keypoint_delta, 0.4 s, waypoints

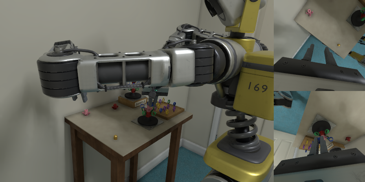R 88 332 824, -1 92 40, -100 0 -1, 7. L -216 281 726, 10 94 33, 95 0 -30, 36. Base. Camera 454, 2 31 95, 100 -5 0

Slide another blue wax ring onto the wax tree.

R492518503497498506497498505 L500500500500500500501500501 B500500500
